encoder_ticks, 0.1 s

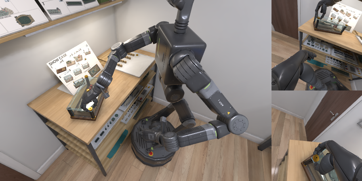R joints 67 1 -87 78 30 -69 66, 508 131 127, 7 1 -100, 95 31 7, 25, tips 6 30 122, 25 65 124, 8 74 126, -10 42 57, -21 38 54. L joints -51 26 27 123 86 -63 -6, 153 259 54, -21 -73 -66, -97 9 21, 96, tips 15 12 123, 21 -106 124, 4 -106 125, -13 -107 122, -28 -104 102. Torso joints 395. Base. Camera 286 685 804, -8 -71 -70, -100 10 1
2815,2060,1063,2938,2388,1262,2798,25,6,30,122,25,65,124,8,74,126,-10,42,57,-21,38,54,1472,2349,2352,3449,3029,1334,1983,96,15,12,123,21,-106,124,4,-106,125,-13,-107,122,-28,-104,102,395,0,0,2048

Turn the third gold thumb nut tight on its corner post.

2815,2061,1064,2936,2387,1261,2800,38,13,22,124,24,75,125,7,74,125,-10,40,63,-21,38,57,1472,2350,2352,3448,3030,1333,1982,96,15,12,123,21,-106,124,4,-106,125,-13,-107,122,-28,-104,102,395,0,0,2048
